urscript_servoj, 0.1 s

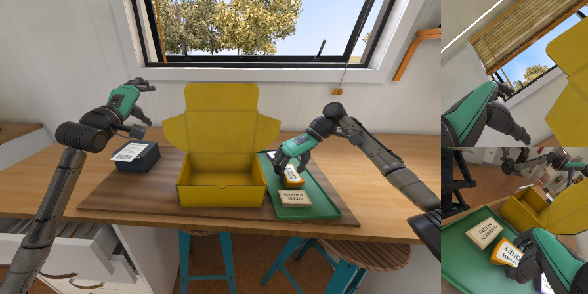R joints 74 34 -40 59 92 -103 -78, 579 -231 44, 0 2 -100, -15 99 2, 39, tips 16 19 124, 21 72 125, 4 75 125, -13 70 122, -28 71 109. L joints 39 26 -6 112 19 -39 13, 662 222 250, 87 -15 -47, -46 7 -88, 96, tips 15 8 124, 21 -102 125, 4 -103 125, -13 -103 122, -27 -99 105. Torso joints 225. Base. Head 0 22. Camera 160 0 399, 86 0 -51, 0 -100 0
servoj([1.2925, 0.5876, -0.6897, 1.0238, 1.5978, -1.7952, -1.3665]) # right
rq_move(150) # right
set_thumb([0.016, 0.019, 0.124]) # right
set_index([0.021, 0.072, 0.125]) # right
set_middle([0.004, 0.075, 0.125]) # right
set_ring([-0.013, 0.070, 0.122]) # right
set_little([-0.028, 0.071, 0.109]) # right
servoj([0.6827, 0.4480, -0.1075, 1.9512, 0.3342, -0.6724, 0.2315]) # left
rq_move(1) # left
set_thumb([0.015, 0.008, 0.124]) # left
set_index([0.021, -0.102, 0.125]) # left
set_middle([0.004, -0.103, 0.125]) # left
set_ring([-0.013, -0.103, 0.122]) # left
set_little([-0.027, -0.099, 0.105]) # left
set_torso([0.225])
set_base([0.000, 0.000, 0.0000])
set_head([-0.0014, 0.3922])

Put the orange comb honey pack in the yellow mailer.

servoj([1.2670, 0.6283, -0.6663, 1.1160, 1.6234, -1.8099, -1.3133]) # right
rq_move(157) # right
set_thumb([0.015, 0.021, 0.124]) # right
set_middle([0.004, 0.074, 0.125]) # right
set_ring([-0.013, 0.068, 0.122]) # right
set_little([-0.028, 0.070, 0.109]) # right
servoj([0.6820, 0.4481, -0.1070, 1.9526, 0.3338, -0.6730, 0.2317]) # left
rq_move(0) # left
set_thumb([0.015, 0.009, 0.124]) # left
set_index([0.021, -0.102, 0.126]) # left
set_little([-0.028, -0.102, 0.103]) # left
set_head([-0.0030, 0.3932])
